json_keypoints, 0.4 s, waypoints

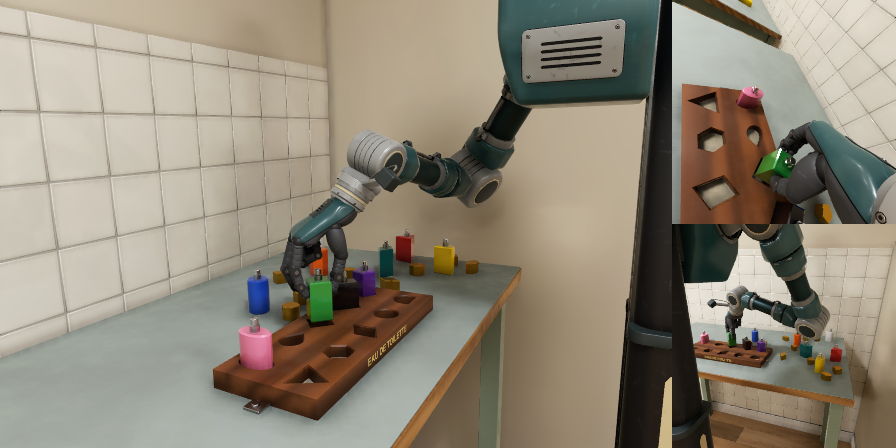R 368 120 83, -1 0 -100, 72 70 0, 28, tips 15 25 124, 24 68 125, 6 68 126, -10 42 56, -22 41 51. Base. Camera -20 734 316, 49 -85 -18, -87 -49 -3
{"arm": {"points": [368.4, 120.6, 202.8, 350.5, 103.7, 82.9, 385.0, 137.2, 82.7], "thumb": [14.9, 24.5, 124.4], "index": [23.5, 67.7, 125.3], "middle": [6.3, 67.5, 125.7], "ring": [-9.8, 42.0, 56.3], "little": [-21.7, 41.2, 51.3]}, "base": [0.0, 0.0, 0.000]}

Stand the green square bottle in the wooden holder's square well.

{"arm": {"points": [367.3, 121.1, 188.4, 355.3, 108.0, 68.5, 379.0, 131.5, 68.2], "thumb": [17.3, 53.5, 115.0], "index": [21.8, 53.5, 121.3], "middle": [5.6, 52.7, 120.1], "ring": [-10.0, 41.6, 56.4], "little": [-21.3, 41.3, 51.2]}}
